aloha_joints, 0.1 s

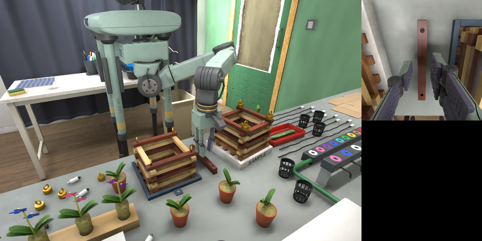R joints -69 109 83 120 70 87 -51, 627 43 65, 0 0 -100, -1 -100 0, 28. Torso joints 582. Base. Camera 1097 -297 471, -79 41 -46, 47 88 -1
[-1.208, 1.902, 1.446, 2.101, 1.224, 1.512, -0.890, 0.24, 0.582, 0.000, 0.000, 0.000]

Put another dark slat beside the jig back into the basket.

[-1.199, 1.878, 1.497, 2.122, 1.273, 1.476, -0.906, 0.24, 0.581, 0.000, 0.000, 0.000]
